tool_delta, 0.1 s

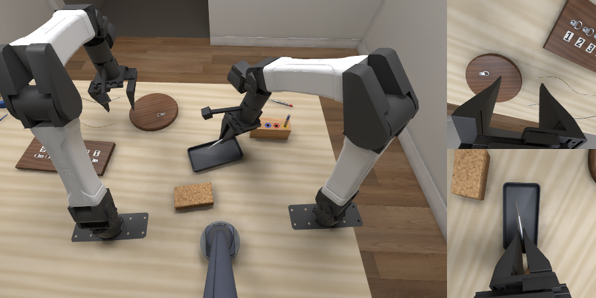R -4 554 375, -34 93 -12, -51 -8 85, 8. L -326 519 474, 0 100 -5, -99 0 -10, 75. Camera 631, 0 85 53, 100 0 0

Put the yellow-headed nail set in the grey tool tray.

R502500506505505506492
